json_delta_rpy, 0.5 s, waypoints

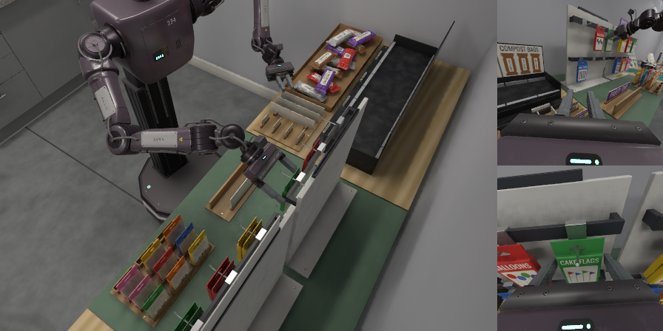R 798 -113 330, 89 17 -43, 18 -98 0, 90. L 434 326 179, 87 -50 -6, -50 -87 0, 26. Base. Camera 1084 -567 1153, -41 42 -81, 72 69 0

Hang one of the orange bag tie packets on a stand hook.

{"right": {"position": {"x": -57.6, "y": -35.4, "z": -6.0}, "rotation": {"roll": -0.2, "pitch": 1.4, "yaw": -0.1}}, "left": {"position": {"x": -0.1, "y": -0.1, "z": 0.1}, "rotation": {"roll": 0.1, "pitch": 0.0, "yaw": 0.0}}, "base": {"forward": 0.0, "left": 0.1, "turn_left": 0.0}}
